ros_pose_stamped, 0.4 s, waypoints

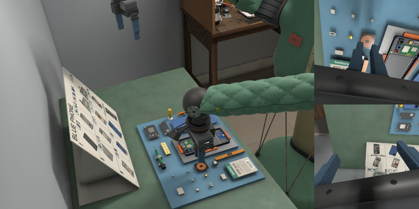R 782 -299 343, 0 0 -100, 0 100 0, 110. L 818 139 73, 0 0 -100, -28 -96 0, 15. Camera 1264 716 829, -39 -70 -60, -83 55 -10
right_pose: {position: {x: 0.7818, y: -0.2992, z: 0.3428}, orientation: {x: 0.000, y: -1.000, z: 0.000, w: 0.001}}
right_gripper: {position: 0.1100}
left_pose: {position: {x: 0.8179, y: 0.1395, z: 0.0732}, orientation: {x: 0.990, y: -0.143, z: 0.002, w: 0.002}}
left_gripper: {position: 0.0150}

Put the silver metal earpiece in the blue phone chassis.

right_pose: {position: {x: 0.7812, y: -0.2996, z: 0.3432}, orientation: {x: 0.000, y: -1.000, z: 0.000, w: 0.002}}
left_pose: {position: {x: 0.8296, y: 0.2141, z: 0.0624}, orientation: {x: 0.988, y: -0.153, z: 0.001, w: 0.000}}
left_gripper: {position: 0.0210}
